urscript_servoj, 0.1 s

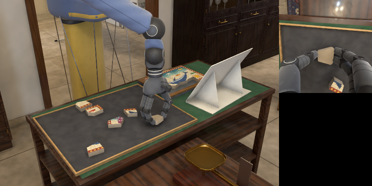R joints 95 53 -123 75 -59 3 -136, 854 -608 38, 10 -8 -99, -34 -94 4, 44, tips 0 -34 176, 15 33 178, -15 33 178. Torso joints 771. Camera 1422 -1536 710, -51 73 -46, 82 57 -2
servoj([1.6535, 0.9169, -2.1427, 1.3120, -1.0255, 0.0541, -2.3686])
rq_move(181)
set_thumb([0.000, -0.034, 0.176])
set_index([0.015, 0.033, 0.178])
set_middle([-0.015, 0.033, 0.178])
set_torso([0.771])

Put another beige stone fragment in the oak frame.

servoj([1.6638, 0.9630, -2.1396, 1.4251, -0.9745, -0.1066, -2.2902])
rq_move(205)
set_thumb([0.000, -0.022, 0.174])
set_index([0.015, 0.023, 0.176])
set_middle([-0.015, 0.023, 0.176])
